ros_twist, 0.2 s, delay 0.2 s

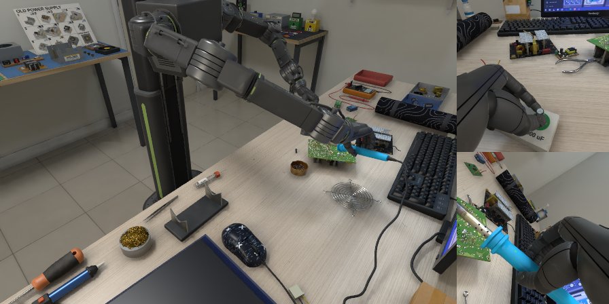R 704 -117 119, 39 26 -88, 30 87 39, 16, tips 13 23 105, 18 51 106, 3 51 105, -10 49 103, -23 47 92. L 497 186 42, 15 -58 -80, -98 -21 -3, 0, tips 13 -30 105, 13 -48 106, 6 -37 57, -8 -35 50, -18 -34 46. Base. Camera 689 -849 553, -39 72 -57, 88 48 -1

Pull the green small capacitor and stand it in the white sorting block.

right_twist: {linear: {x: 0.000, y: 0.000, z: 0.000}, angular: {x: 0.00, y: 0.00, z: 0.00}}
right_gripper: {position: 0.001}
right_thumb: {thumb_x: 0.000, thumb_y: 0.000, thumb_z: 0.000}
right_index: {index_x: 0.000, index_y: 0.000, index_z: 0.000}
right_middle: {middle_x: 0.000, middle_y: 0.000, middle_z: 0.000}
right_ring: {ring_x: 0.000, ring_y: 0.000, ring_z: 0.000}
right_little: {little_x: 0.000, little_y: 0.000, little_z: 0.000}
left_twist: {linear: {x: 0.000, y: 0.000, z: 0.000}, angular: {x: 0.00, y: 0.00, z: 0.00}}
left_gripper: {position: 0.000}
left_thumb: {thumb_x: 0.000, thumb_y: 0.000, thumb_z: 0.000}
left_index: {index_x: 0.000, index_y: 0.000, index_z: 0.000}
left_middle: {middle_x: 0.000, middle_y: 0.000, middle_z: 0.000}
left_ring: {ring_x: 0.000, ring_y: 0.000, ring_z: 0.000}
left_little: {little_x: 0.000, little_y: 0.000, little_z: 0.000}
cmd_vel: {linear: {x: 0.000, y: 0.000}, angular: {z: 0.00}}
